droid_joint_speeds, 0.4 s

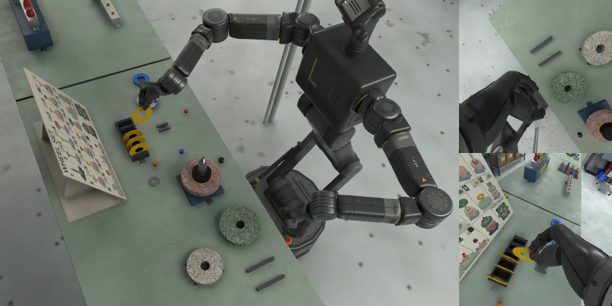R joints 84 35 -89 73 51 -94 136, 617 -304 1033, 33 9 -94, 0 -100 -10, 0, tips 15 41 124, 24 54 125, 7 54 125, -10 41 57, -21 40 52. L joints 86 79 -90 111 97 -78 125, 392 319 1047, 8 -75 -65, 1 -65 76, 43, tips 15 -18 125, 21 -76 125, 4 -76 125, -12 -77 122, -28 -79 109. Torso joints 393. Base. Camera 965 696 2294, -35 -45 -82, -87 48 11

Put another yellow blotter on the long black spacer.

[-0.09, 0.14, 0.33, 0.18, 0.47, 0.09, -0.09, 1.00, 0.000, 0.000, 0.000, 0.000, 0.000, 0.000, 0.000, 0.000, 0.000, 0.001, 0.004, -0.001, 0.000, 0.000, 0.000, 0.00, 0.00, 0.00, 0.00, 0.00, 0.00, 0.00, 0.55, 0.000, 0.000, 0.000, 0.000, 0.000, 0.000, 0.000, 0.000, 0.000, 0.000, 0.000, 0.000, 0.000, 0.000, 0.000, 0.000, 0.000, 0.000, 0.000]
